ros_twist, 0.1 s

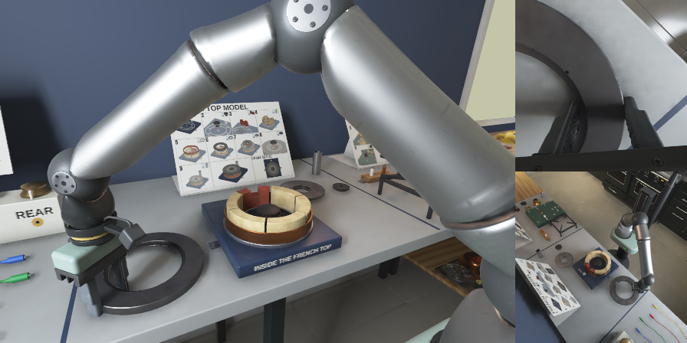R 401 455 872, 0 -1 -100, -70 72 0, 44. Base. Camera -40 387 1236, 85 -40 -34, -43 -90 1

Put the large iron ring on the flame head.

twist: {linear: {x: 0.002, y: -0.002, z: 0.044}, angular: {x: 0.17, y: 0.18, z: -0.01}}
gripper: {position: 0.030}
cmd_vel: {linear: {x: 0.000, y: 0.000}, angular: {z: 0.00}}
